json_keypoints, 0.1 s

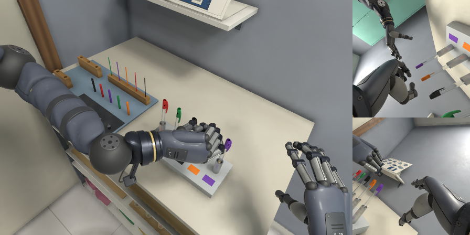R 542 -253 179, 68 60 -42, 31 28 91, 96, tips 15 -12 123, 21 106 124, 4 106 125, -13 107 122, -28 104 102. L 523 -74 193, 99 6 -11, -6 100 0, 8, tips 17 -31 106, 18 -63 107, 7 -43 74, -10 -40 66, -22 -39 60. Base. Camera 214 -183 553, 58 38 -72, 61 -79 8
{"right": {"points": [460.7, -325.8, 230.0, 523.7, -269.8, 126.8, 560.0, -236.9, 231.9], "thumb": [15.0, -12.1, 123.1], "index": [21.1, 105.7, 124.2], "middle": [4.0, 106.4, 125.3], "ring": [-12.5, 106.7, 121.6], "little": [-28.2, 104.4, 102.2]}, "left": {"points": [403.7, -81.7, 205.7, 521.8, -60.2, 192.7, 523.6, -87.8, 192.8], "thumb": [17.2, -30.6, 106.1], "index": [17.8, -63.2, 107.3], "middle": [6.5, -43.4, 74.4], "ring": [-9.9, -40.3, 66.0], "little": [-21.5, -39.1, 59.7]}, "base": [0.0, 0.0, 0.000]}

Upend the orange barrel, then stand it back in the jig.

{"right": {"points": [460.9, -325.8, 229.8, 523.8, -269.7, 126.5, 560.1, -236.8, 231.7], "thumb": [14.9, -12.0, 123.1], "index": [21.1, 105.6, 124.3], "ring": [-12.6, 106.7, 121.6]}, "left": {"points": [403.8, -81.8, 192.6, 522.0, -60.4, 179.5, 523.7, -88.1, 179.7], "thumb": [17.3, -30.4, 106.1], "index": [17.6, -63.1, 107.2], "middle": [6.5, -43.5, 74.5], "ring": [-10.0, -40.4, 65.7], "little": [-20.9, -39.1, 59.1]}, "base": [-0.1, 0.0, 0.000]}
